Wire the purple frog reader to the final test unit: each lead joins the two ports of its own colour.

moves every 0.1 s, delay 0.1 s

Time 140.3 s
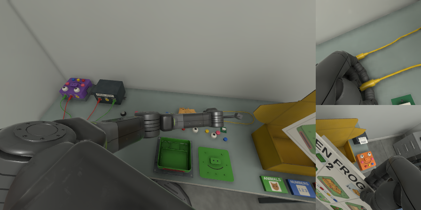C552 R629523254480597489585523548000t516540624i522553625m505551624r488549622l473551608e621517185 L584667352531595497491500400005t518468606i518439607m507456574r490460566l479461560e489607314 E530552

Lt500497500i500505500
Rt500531484i497477488m499491495 L499501499t500500499i500501499
Lt500497498i500503498m500500499r500500499l500499498
Rm500492496 Lt500494497i501506496m500500497r500500497l500500497
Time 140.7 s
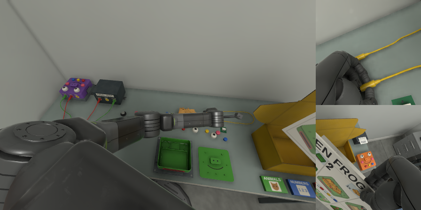C552 R629523254480597489585523548000t516540624i522553625m504551624r488549622l473551608e621517185 L583667352530595497492500400002t518466606i519443608m507456574r490460566l479461560e489607314 E530552

Rm502495498 Ll501500497
Lt500493497i501507497m500500497r500500497l501500497
Lm500500497r500500497e500497503
Rm501492496 Lt501493497m500500497l500500498
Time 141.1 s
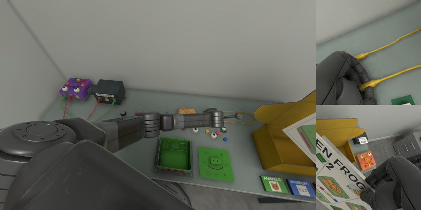C552 R629523254480597489585523548000t516541624i521553625m504551624r488549622l473551608e621517185 L584667352530595497492500400000t518465605i519444607m507456571r490460563l479461556e489607313 E530552

Li501507497m500500497r500500497l500500498
hold
Lm500500497r500499497l500499498
hold
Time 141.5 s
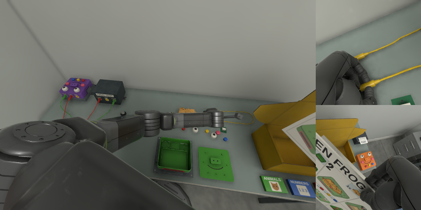C552 R629523254480597489585523548000t516541624i521553625m504551624r488549622l473551608e621517185 L584667352531595497492500400000t518465605i519444607m507456567r490460559l479461554e489606314 E530552

Rm500491495 Lt501490495i502511494m500499497
Lt501488494i502512493r500499499l500499499e501505494
Lt502487494i503513493e501508490
Rt500531484m501493496 L499499499r500499499l500499499
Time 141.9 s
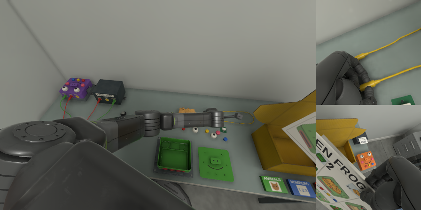C552 R629523254480597489585523548000t516541624i521553625m503551624r488549622l473551608e621517185 L583667352530595497492500400000t518465605i520444607m507455563r490459557l478459552e489607314 E530552

L499497500r499499499
L498492500
L498483502t501489494i502511494r500499499
L497473505t501493497i502507497m500500499r500499499
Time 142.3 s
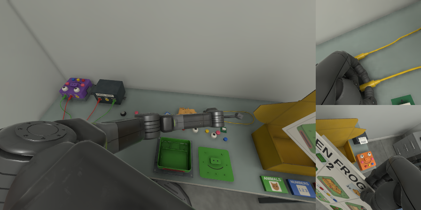C552 R629523254480597489585523548000t516541624i521553625m503551624r488549622l473551608e621517185 L583666352530595497492500400000t518465606i519445607m507455563r490458556l478458551e489608312 E530552

L496461509501499499500t501494497i500506497
L494452512502498500500
L492443516503497500500e495485518
L491437518503497500500t501492497i501507496e496480521
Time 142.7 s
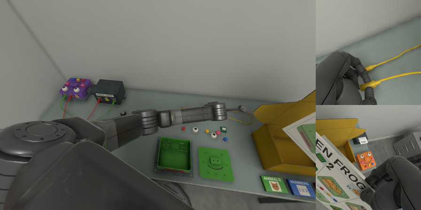C552 R629523254480597489585523548000t516541624i521553625m503551624r488549622l473551608e621517185 L582653355531595499493501400001t518465606i519444608m507455562r490457556l478458551e487606316 E530552

L490433521503497499500t501493497
L490431522502497500500t501492496i502508495
L490430522502497500500t501490495i502509495
L490431521503497500500t501494497i501506497e504471519
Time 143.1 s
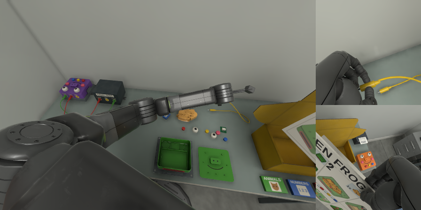C552 R629523254480597489585523548000t516541624i521553625m503551624r488549622l473551608e621517185 L579629363531595504497505400001t518465606i519444608m507455562r490457556l478458551e485598324 E530552

L490431518504497499500e502470519
L489430516504498498500
L489430511505499496500
L488429508506500495500
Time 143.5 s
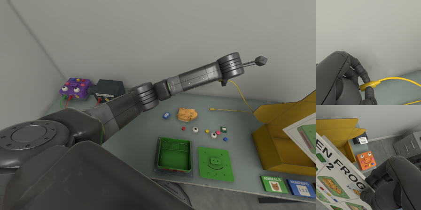C552 R629523254480597489585523548000t516541624i521553625m503551624r488549622l473551608e621517185 L576605370532595508501509400001t518465606i519444608m507455562r490457556l478458551e486587331 E530552

Rr500498500 L488429505507500494500
L488427502507501494500e499470512
L489429500508501493500e495465514
Rt499531484m501492496r501496498 L488428500508501493500e488453518
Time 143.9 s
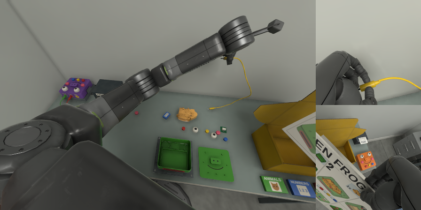C552 R629523254480597489585523548000t516541624i521553625m503551624r487549622l473551608e621517185 L572574373539591517502518402001t518465606i519444608m507455562r490457556l478458551e486577336 E530552

L488429500508501493500e485451517
L486428500508502493500e489456512
L483433499508503493500e492467507
Rr501498499 L478439498508503495500
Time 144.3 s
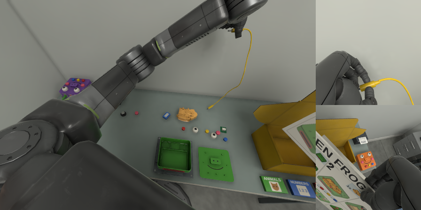C552 R629523254480597489585523548000t516541624i521553625m503551624r488549622l473551608e621517185 L568547373547584526502528404001t518465606i519444608m507455562r490457556l478458551e481560342 E530552

L469448497509504497500
L459459496510506500500
L448471495511508503500
L439479494512510506500
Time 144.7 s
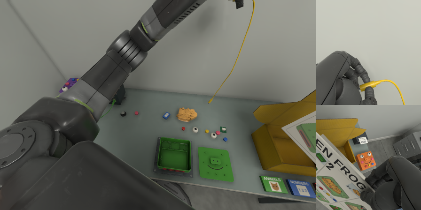C552 R629523254480597489585523548000t516541624i521553625m503551624r488549622l473551608e621517185 L558527373552579533498539408001t518465606i519444608m507455562r490457556l478458551e474552345 E530552

L432487493512511508500t501493497i501507496e438504507
L428491492512512508500t501492496i502508495e432504502
L427494491512511509500t501490495i502510494
L428496490512511510500t501489495
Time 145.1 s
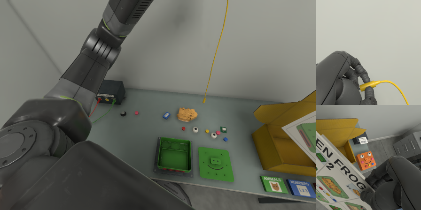C552 R629523254480597489585523548000t516541624i521553625m503551624r488549622l473551608e621517185 L537521371550578538484551416001t518465606i519444608m507455562r490457556l478458551e452553347 E530552

Rr500498499 L429500488513509512500t502487494i503512493
L429504486512508513500t502486493i503513492
L431508484512506514500
L435510484511505513500e432507463
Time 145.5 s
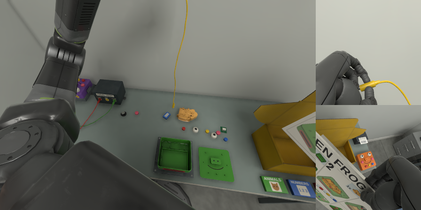C552 R629523254480597489585523548000t515541624i521553625m503551624r488549622l473551608e621518185 L506520366544577546464562430000t518465606i519445608m507455562r490457556l478458551e425557342 E530552

L449509487508503511500
L465507491505502508500
L476506494504501506500
L478506495504501506500t502491495i502509494e463490465
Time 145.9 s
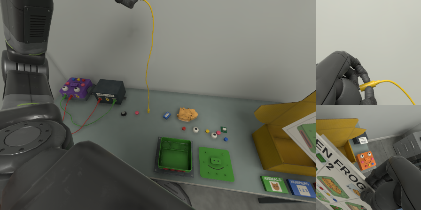C552 R629523254480597489585522548000t515541624i521553625m503551624r488550622l473551608e622517185 L486524361535577553451563440000t518465606i519445608m507455562r490457556l478458551e403558329 E530552

L479505494504501506500t501494498i501506497e473496472
L476505492504501506500e488513485
L473508492503501506500e504532499
L470511492503501507500t501493497i501507496e511539503
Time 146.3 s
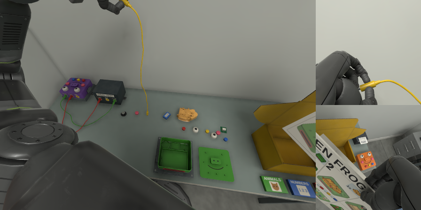C552 R629523254480597489585523548000t515541624i521553625m503551624r488550622l473551608e622518185 L478526359530576557446563444001t518465606i519444608m507455562r490457556l478458551e393559319 E530552

L468511492504500508500t501491496i502508495
L464516489504500509500t501490495i502509494
L456523485502500512500t501489494i502511493
L451533481500500513500t502488493i502512492e508543486
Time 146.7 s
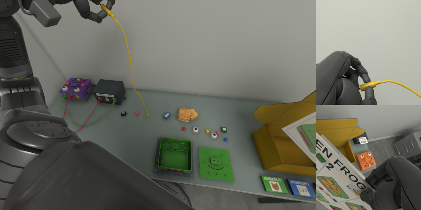C552 R629523254480597489585523548000t515541624i521553625m503551624r488550622l473551608e622518185 L465531355523576562439560449000t517465606i519444608m507455562r490457556l478458551e398574320 E530552

L451541479497499514500t502486492i501513491e496539471
L453546478494498514500e487536459
L455549478492498514500i501513492e485533450
L457551478491498513500t503487493e486533441
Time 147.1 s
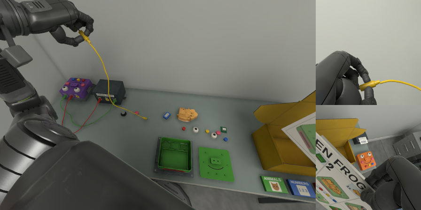C552 R629523254480597489585523548000t515541624i521553625m503551624r488550622l473551608e622518185 L446545347509579560430548447000t517465606i519445608m507455562r490457556l478458551e398590311 E530552

L458553478490497512500e487531432
L459553478490497512500e489526423
L461553478489498510500e492520415
Rm502491495 L462554479488499508500e497512411
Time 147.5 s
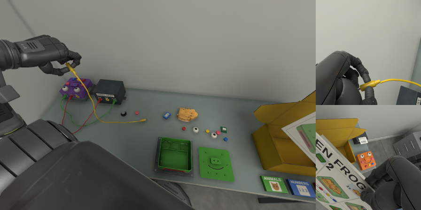C552 R629523254480597489585523548000t515541624i521553625m503551624r488550622l473551608e622518185 L429566338494586551425530441000t518465606i520445608m507455562r490457556l478458551e394602286 E530552

L463556479487499505500t502488494i501512493e504506412
L464557480487499502500t502492496i501508495e512505426
L466558480486499500500t501494497i499506496
Rt500531484m500490494 L468560481485499498500i499507496
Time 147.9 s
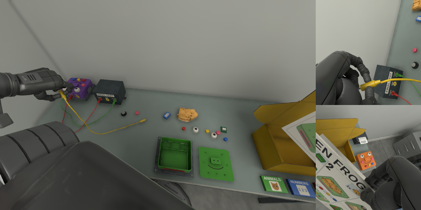C552 R629523254481597489585522548000t516541624i521553625m505551624r488550622l473551608e622518185 L414587330487592537424515436000t518465606i521445608m507455562r490457556l478458551e395606254 E530552

L468560481485499498500t502492496i501508495
L468560481485500497500t502490495i502509495
L467560480485500497500t501489494i502510494
L467558481486499497500t501487494i502511493
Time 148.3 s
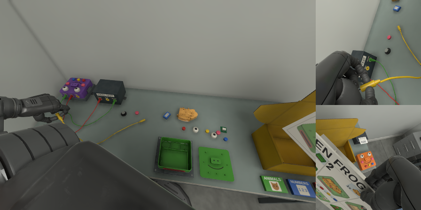C552 R629523254480597489585523548000t516541624i521553625m504551624r488549622l473551608e622517185 L402611321490598518425504434000t519465606i519445608m507455562r490457556l478458551e403609240 E530552

L464557480487497496500t501486493i502513492
L461555481488496494500
L459553484489495492500
L457551488491495492500
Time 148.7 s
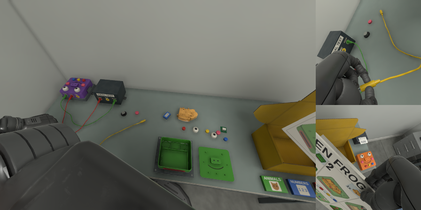C552 R629523254480597489585522548000t516541624i521553625m504551624r488549622l473551608e622517185 L388633312496600500427497432000t518465606i519444608m507455562r490457556l478458551e404608235 E530552

L456548495492495491500
L458544501493495491500
L462539508495496492500
L469533511496497495500
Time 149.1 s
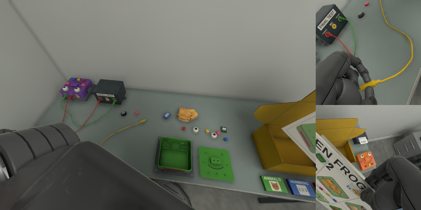C552 R629523254480597489585522548000t516541624i521553625m504551624r488549622l473551608e622517186 L372653309509599489431499428000t518465606i520444608m507455562r490457556l478458551e399606243 E530552

L476527513498498497500
L483521512
L490515509
L494510506
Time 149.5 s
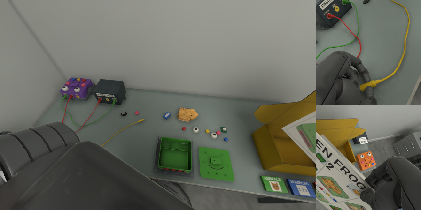C552 R629523254481597489585522548000t516541624i521553625m504551624r488549622l473551608e622517185 L362664312516598486433500425000t518465606i520444608m507455562r490457556l478458551e394604256 E530552

L497506504t502490495i501510494
L498503503t502495497i500506496
Lt502494497i500507496
L500502501499500500500t501492497i500508496
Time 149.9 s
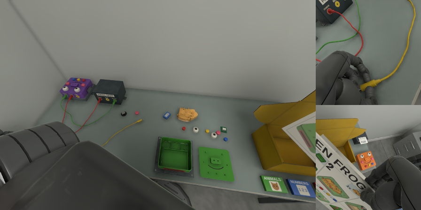C552 R629523254481597489585522548000t516541624i521553625m504551624r488549622l473551608e622517185 L360667314515598486433500426000t519465606i520445608m507455562r490457556l478458551e392604260 E530552

Lt501490496i501509495
Lt501489495i502510495
L500501501500500500500t501490496i502509496
L500500500t500496499i499504498
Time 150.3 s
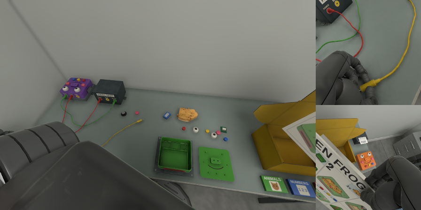C552 R629523254480597489585522548000t516541624i521553625m504551624r488549622l473551608e622517185 L360667314515598486433500426000t519465606i521445607m507455562r490457556l478458551e392604261 E530552

L501499500t500501500i496500499
Lt500502500i498499499
Lt500502500i499499500
Lt500503500i499498500
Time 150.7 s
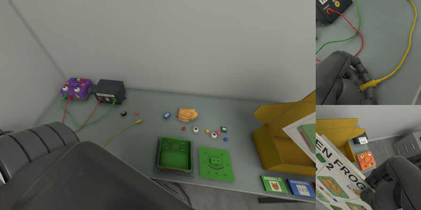C552 R629523254481597489585522548000t516541624i521553625m504551624r488549622l473551608e622517185 L360667314515598486433500426003t519467606i519443608m507455562r490457556l478458551e392604260 E530552

Lt500505501i499494500m500500501r500500501l500500501
Lt499506501i498491500m500501506r500502504l501502503
Lt499505501r500503505l501502505
Li500497500m499500506r500501506l500501503
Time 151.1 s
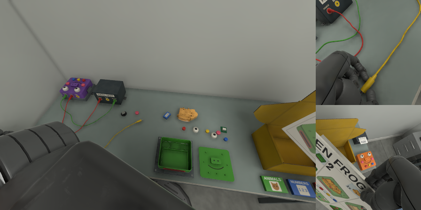C552 R629523254481597489585522548000t516541624i521553625m504551624r488549622l473551608e622517185 L360667314516598486433500426010t519471606i518437607m507456564r490458557l478459552e392604260 E530552

L502500501t499502500m499500506r500500503l500500502
Lm500500505r500500502l500500502
Lt499501500r500500502
Lm500500502r500500502l500500502
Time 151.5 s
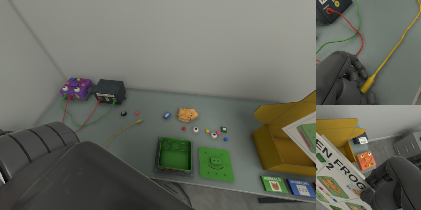C552 R629523254481597489585522548000t516541624i521553625m504551624r488549622l473551608e622517185 L361667314515598486433500426015t517475606i518434608m506456572r490459563l478460556e392604260 E530552

Lr500500502
Lt499500500r500500502l501500502
Lt499499500
Lt499499501
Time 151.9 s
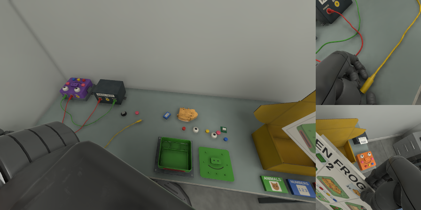C552 R629523254481597489585522548000t516541624i521553625m504551624r488549622l473551608e622517185 L361667314515598486433500426015t517475606i518434608m506456574r490460565l478460559e392604260 E530552

hold
L501498501t500499501
L501495501i499500500
Rt501531484r500499500 L500490500500498500500t500498500
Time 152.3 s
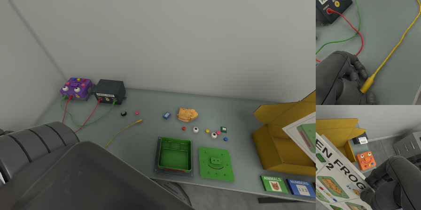C552 R629523254481597489585522548000t516541624i521553625m504551624r488549622l473551608e622517185 L361667314515598486433500426014t517474607i518434608m506456574r490459566l479460559e392604260 E530552

L500486500500496500500t501500499i500499500
L501483500500491500500i500499500
Rr500497499 L501481500500485500500
L501482499500478500500t500501500i500499500
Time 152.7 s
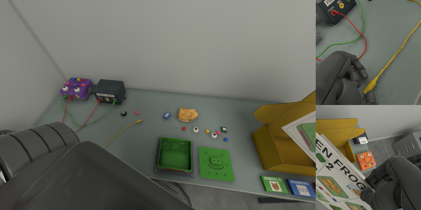C552 R629523254481597489585522548000t516541624i521553625m504551624r488550623l473551608e622517185 L361662314516598487437500422013t517473606i518433608m506456574r490459566l479460559e393604257 E530552

L501485499500473500500e518514476
L501488499500469500500e523517476
L501489499500466500500
L501489499500465500500
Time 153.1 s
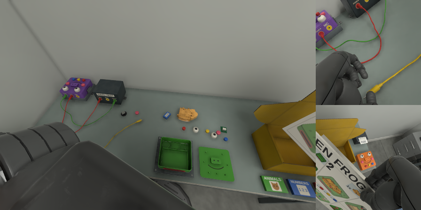C552 R629523254481597489585522548000t516541624i521553625m504551624r487549622l473551608e622517185 L361656314520598493466500406015t517474606i518432608m506456574r490459566l479460559e399608248 E530552

L501490499500465500500
L501490499500466500500
L502490499500466500500
L502490500500465500500e531515492
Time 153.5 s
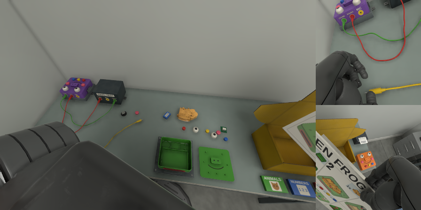C552 R629523254481597489585522548000t516541624i521553625m504551624r487549622l473551608e622517186 L361653314521598501507500400015t517474606i518432608m506456574r490459566l479460559e410614240 E530552

L502490500500465500500e532516497
L502490500500465500500e531517502
L502491499500465500500
L502492499500465500500
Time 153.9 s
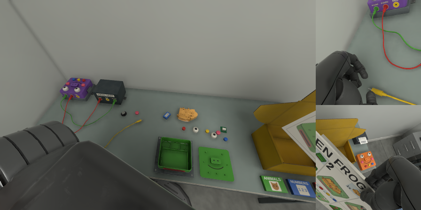C552 R629523254481597489585522548000t516541624i521553625m504551624r487549622l473551608e622517186 L362649313517598511555500417015t517474606i518432608m506456574r490459566l479460559e421620238 E530552

L503493498500465500500
L504495498500465500500
L505499498500465499500
L505502498500465499500
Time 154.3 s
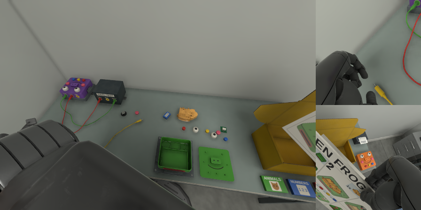C552 R629523254481597489585522548000t516541624i521553625m504551624r487549622l473551608e622517186 L362646313510598519587500451015t517474606i518432608m506456574r490459566l479460559e433626243 E530552

L505505499499465500500
L504507499499465500500
L503509500499465500500
L502510500499466500500
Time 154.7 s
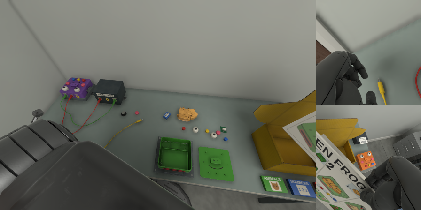C552 R629523254481597489585522548000t516541624i521553625m504551624r487549622l473551608e622517185 L364647312501598522600500496015t517474606i518432608m506456574r490459566l479460559e444631255 E530552

L502511501499465500500
L502510501499466500500
L502510501499466500500
L502509501499469500500
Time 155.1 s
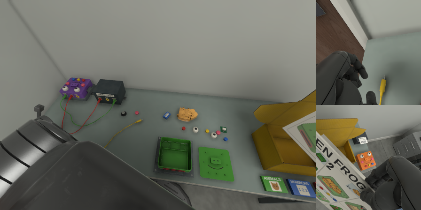C552 R629523254480597489585522548000t516541624i521553625m504551624r487549622l473551608e622517185 L364651311492598520591500541015t517474606i518432608m506456574r490459566l479460559e452633270 E530552

L501507501499473500500
L501505501499480500500
L500503501500486500500
L500503501500492500500
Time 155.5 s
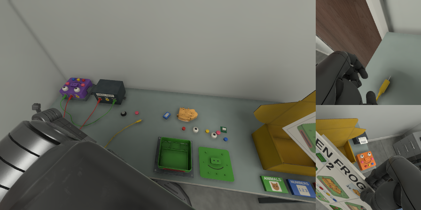C552 R629523254480597489585522548000t516541624i521553625m504551624r487549622l473551608e622517185 L365654311485598515571500571015t517474606i518432608m506456574r490459566l479460559e455631283 E530552

hold
L500500500
hold
hold
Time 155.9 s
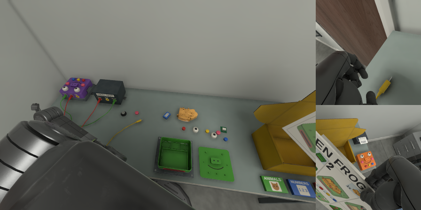C552 R629523254480597489585522548000t516541624i521553625m504551624r487549622l473551608e622517185 L365654311484598514565500576015t517474606i518432608m506456574r490459566l479460559e455631285 E530552

hold
Rm500491495r501497499
L499500502
hold
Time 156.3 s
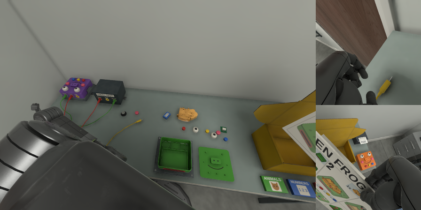C552 R629523254480597489585522548000t516541624i521553625m503551624r488549623l473551608e622517185 L365654311484598514566500575015t517474606i518432608m506456574r490459566l479460559e455631285 E530552

Rm502493496
hold
hold
L498504502
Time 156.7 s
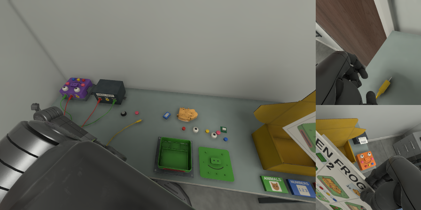C552 R629523254480597489585522548000t516541624i521553625m503551624r488549623l473551608e622517185 L365654311484598514566500575015t517474606i518432608m506456574r490459566l479460559e455630285 E530552

L496509503500501500500
L494516505500503500500
L492521506499504500500
L492523506499503500500
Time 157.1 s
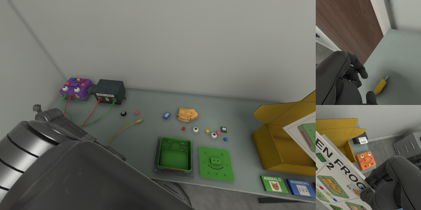C552 R629523254480597489585522548000t516541624i521553625m503551624r488549623l473551608e622517185 L363659312485598514567500574015t517474606i518432608m506456574r490459566l479460559e454631285 E530552

L494522505500502500500
L497516504
L499510502500501500500
L500505501
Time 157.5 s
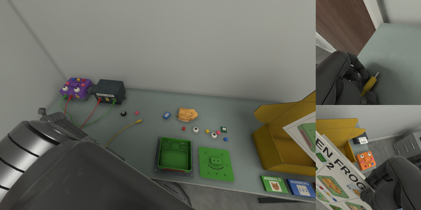C552 R629523254480597489585522548000t516541624i521553625m503551624r488549623l473551608e622517185 L361666314485598514569500572015t517474606i518432608m506456574r490459566l479460559e453631284 E530552

hold
hold
Lt500498500i500503500
Lt500495500i500505500
